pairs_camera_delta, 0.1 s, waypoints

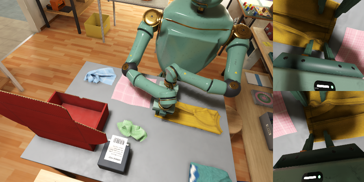R 142 131 885, -2 48 88, 97 22 -10, 34. L 175 58 944, -13 78 61, -97 -23 10, 34. Base. Camera 784, 6 -62 -79

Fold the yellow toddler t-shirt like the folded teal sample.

R: position x=-1 y=+2 z=+3 rotation rx=+0.2 ry=+0.0 rz=+0.0 grip=-5 | L: position x=+0 y=+1 z=+2 rotation rx=+0.2 ry=+0.1 rz=-0.1 grip=-5 | base forward=+0 left=+0 turn_left=+0.0
